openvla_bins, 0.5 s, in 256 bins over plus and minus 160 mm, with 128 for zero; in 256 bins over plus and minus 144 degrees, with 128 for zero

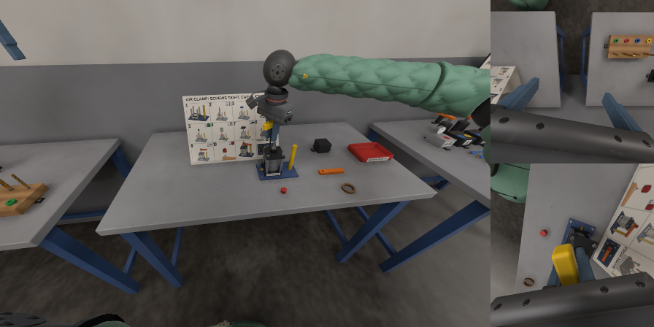R 92 -96 577, 0 76 65, -64 -50 59, 17. L -598 -262 389, 0 76 65, -99 -7 8, 110. Base. Camera 502, 0 -76 -65

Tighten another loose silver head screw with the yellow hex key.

127 127 129 128 89 94 2 128 128 128 128 128 128 255 128 128 128
